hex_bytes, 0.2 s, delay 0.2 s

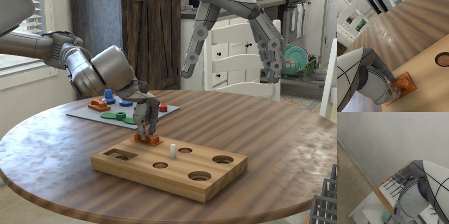R 88 141 658, -1 100 0, 99 1 -15, 104, tips 9 -10 133, 25 112 135, 7 113 135, -11 113 131. L -60 418 1140, 0 100 0, -54 0 -84, 1, tips 17 -39 134, 17 -64 135, 7 -48 68, -11 -47 61. Base. Camera 470, 0 30 95, 100 1 0

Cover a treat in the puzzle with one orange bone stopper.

800800800800800800000800800800800800800800800800800800800800800800800800800F687FD80F801800800800800800800800800800800800800
